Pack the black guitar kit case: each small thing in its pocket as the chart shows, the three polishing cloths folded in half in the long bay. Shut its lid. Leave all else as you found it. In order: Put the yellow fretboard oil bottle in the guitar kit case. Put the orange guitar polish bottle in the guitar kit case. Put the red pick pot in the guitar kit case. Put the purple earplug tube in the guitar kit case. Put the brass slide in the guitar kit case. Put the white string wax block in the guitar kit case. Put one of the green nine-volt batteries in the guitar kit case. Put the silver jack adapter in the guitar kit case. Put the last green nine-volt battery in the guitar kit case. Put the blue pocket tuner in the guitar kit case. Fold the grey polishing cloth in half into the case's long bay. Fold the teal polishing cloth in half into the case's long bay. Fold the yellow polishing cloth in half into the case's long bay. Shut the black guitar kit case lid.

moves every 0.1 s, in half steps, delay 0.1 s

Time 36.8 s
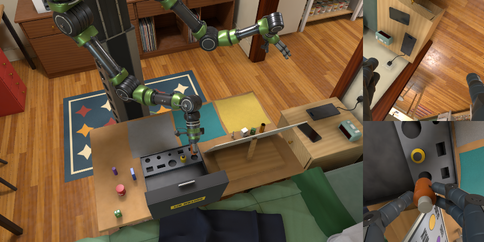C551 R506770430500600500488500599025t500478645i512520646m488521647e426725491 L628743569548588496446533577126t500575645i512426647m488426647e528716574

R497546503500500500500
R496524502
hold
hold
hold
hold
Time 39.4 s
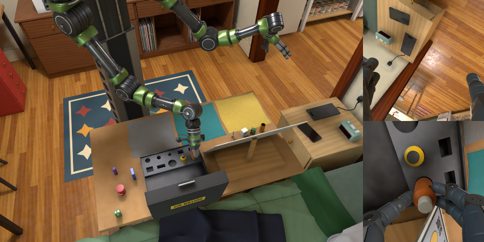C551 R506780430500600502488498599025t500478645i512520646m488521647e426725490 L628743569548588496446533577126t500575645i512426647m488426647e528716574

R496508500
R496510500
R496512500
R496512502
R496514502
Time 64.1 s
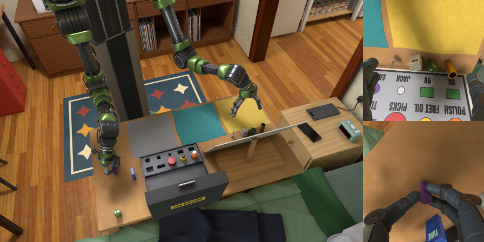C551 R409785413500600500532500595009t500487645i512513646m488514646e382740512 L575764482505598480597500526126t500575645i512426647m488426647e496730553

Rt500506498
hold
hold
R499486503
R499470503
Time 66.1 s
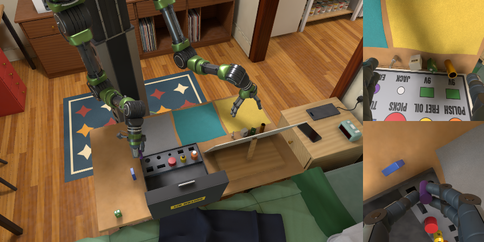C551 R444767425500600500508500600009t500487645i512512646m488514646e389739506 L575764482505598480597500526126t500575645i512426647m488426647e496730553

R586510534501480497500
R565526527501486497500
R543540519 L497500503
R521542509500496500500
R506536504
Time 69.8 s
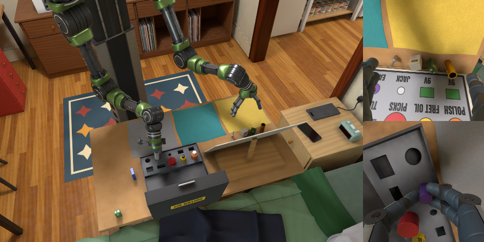C551 R462784430500600503495497600009t500487645i512512646m488514646e393738504 L575764482505598480597501526126t500575645i512426647m488426647e496730553

hold
Rt500504499i500496499m500496499
Rt500501500i500499500m500499500
Rt500499500i500501500m500501500
Rt500498500i500502500m500502500
Rt500497500i500503500m500503500
Rt500496500i500505500m500504500
Rt500493500i500507500m500507500
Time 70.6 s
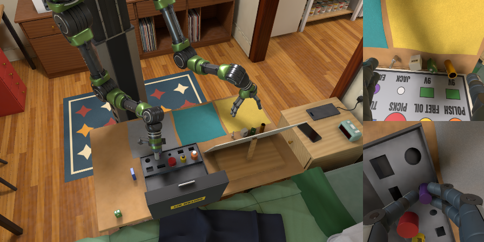C551 R462784431500600503495497600015t500484645i512516647m488517646e393739504 L575764482505598480597501526126t500575645i512426647m488426647e496730553

Rm500504500
Rm500503500
Rt500498500
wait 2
R496490502 L501500502500502500500t500497501i500502501m500502501
R496476502t500499500i500501500m500501500 L504502500t500493503i500506502m500506502
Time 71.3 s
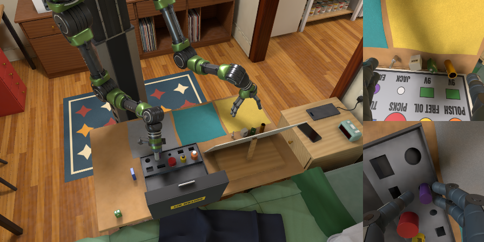C551 R462784431500600503495497600027t500478645i512521647m488521647e393739504 L575764482505598480597501526126t500575645i512426647m488426647e496730553

R498460501 L508504499502504499500t500497501i500502501m500502501
R498448501t500498500i500502500m500502500 L510506498504506498500t500491503i500507502m500507502
R492440497t500499500m500501500 L512506497504508498500t500499498i500502499m500502499
R481438491499504498500t500499500m500501500 L514506496504508500500
R466450482498510496500 L514506496504508500500t500501497i500500498m500500498
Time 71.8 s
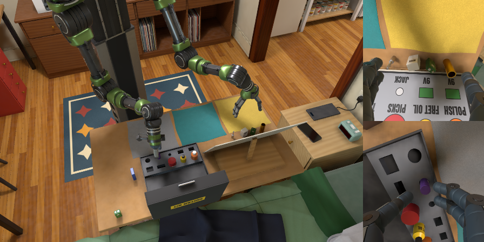C551 R461774430500600503495497600030t500476646i512523647m488523647e394738503 L577765482504598482598500522117t500567647i512433648m488433648e498728551

R456468473498518494500t500499500i500501500m500501500 L515506494504508500500t500498499i500502499m500502499
R444484465498522494500 L514506496504510500500t500496500i500503500m500503500
R441492462495524493500t500499500m500501500 L514506496502508499500t500495500i500504500m500504500
R437496459495524493500 L514506496504508498500t500495500i500504500m500504500
R437498459495524493500t500499500i500501500m500501500 L514506496504508498500t500496500i500504500m500504500
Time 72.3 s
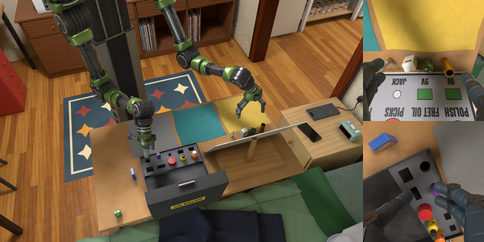C551 R451768423504600501509499600032t500475646i512524647m488524647e391739503 L581767480503599484599499516111t500564646i512436647m488436647e500727549

R435498458495524493500 L514506496504510500500t500495500i500504500m500504500
R432498457495526493500t500499500m500501500 L514506496504510500500t500495500i500504500m500504500
R433498459495526493500 L514506496504508500500i500504500m500504500
R435498458496524495500i500501500m500501500 L514506496504508500500t500495500i500504500m500504500
R437498459496524495500 L514508496504508498500t500495500i500504500m500504500
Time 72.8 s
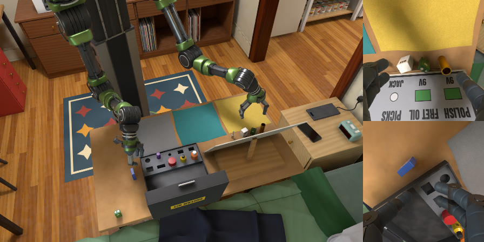C551 R437767414509599496527501596034t500474646i512525647m488525647e388739503 L584768479502599488600499509098t500557646i512442647m488442647e503724547

R437498459496524495500t500499500m500501500 L514506496502508499500i500504500m500504500
R437498459495524493500 L514506496503508501500t500495500i500504500m500504500
R437498459495524493500t500499500i500501500m500501500 L516506496504508500500t500495500i500508500m500508500
R437498459495524493500 L514506496504508500500t500495500i500504500m500504500
R436498460496524495500t500499500m500501500 L514506496504508498500t500495500i500504500m500504500
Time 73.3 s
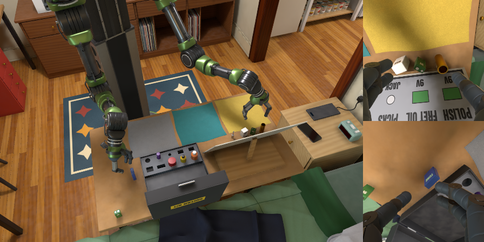C551 R424766404513599491544502590036t500473646i512526647m488526647e387739501 L588770478501600491600499503084t500550646i512449647m488449647e506722545

R436498460496524495500 L514506496504508498500t500495500i500504500m500504500
R436496460493524494500t500499500i500501500m500501500 L514506498504508500500t500495500
R437496459493524494500 L514506498504508500500t500495500i500504500m500504500
R437498459495524493500t500499500i500501500m500501500 L514506498504508500500t500495500i500505500m500505500
R438498461496524495500 L512508497504510498500t500495500
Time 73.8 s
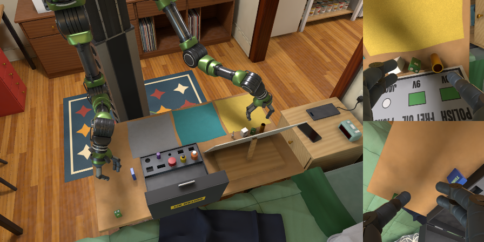C551 R411766395516598485560503580038t500472646i512527647m488527647e386738497 L591771476500600494600499496072t500543646i512454647m488454647e509719543

R438498461496524495500i500501500m500501500 L514506496504510498500t500495500i500508500m500508500
R438498461495524493500 L514506496504510498500t500495500i500505500m500505500
R437498459495524493500t500499500i500501500m500501500 L514506498504508500500t500495500i500505500m500505500
R437498459495524493500 L514504496503508501500t500496500i500505500m500505500
R438498461496524495500 L512504497503508501500t500495500i500505500m500505500
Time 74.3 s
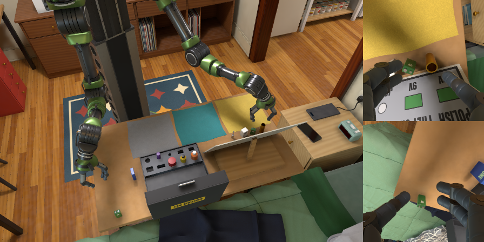C551 R398765385517596480573501568040t500471646i512528647m488528647e384737492 L595772475500600497599499489057t500536646i512462647m488462647e513715540

R443496463496522495500 L511504500503506501500i500505500m500505500
R450498469496518495500i500501500m500501500 L509504501504506498500t500497500i500505500m500505500
R462498477497514497500 L505502502t500498500i500502500m500502500
R472500486497510497500 L503502503502504499500t500492498i500506499m500506499
Lt500497499i500502499m500502499
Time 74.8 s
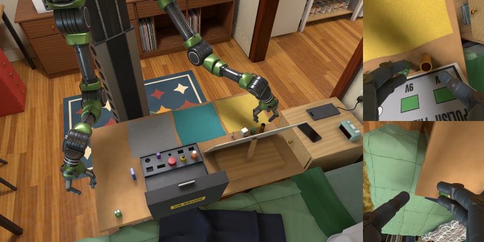C551 R387765378517595475582500557041t500470646i512529647m488529647e383736487 L597774474500600500599500485047t500531646i512467647m488467647e515713539

Lt500501500i500502500m500502500
hold
R499500503
hold
L497500503t500499500i500501500m500501500
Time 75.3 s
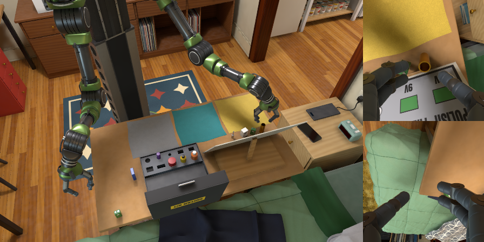C551 R386764377517595474583500556041t500470646i512529647m488529647e383736487 L598774474500600500599500484044t500531645i512470647m488470647e515712539

L497504503
L497510503t500500501
L498518505t500496499i500503499m500503499
L498524505t500497500i500503500m500503500
L498528505t500494498i500504499m500504499
L499530503t500498500i500502500m500502500
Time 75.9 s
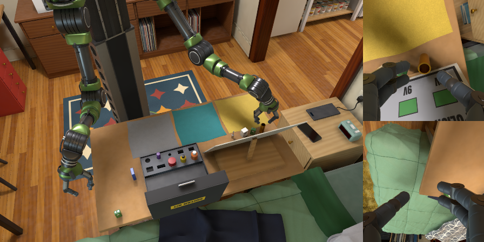C551 R386764377517595474583500556041t500470646i512529647m488529647e383736487 L598777474500600500599500484038t500528645i512473646m488473646e516712538

L497528503t500497500i500502500m500502500
L498522505t500493499i500505499m500505499
L496516506t500499500i500501500m500501500
L497510508t500495499i500504499m500504499
Lt500504501i500499501m500499501
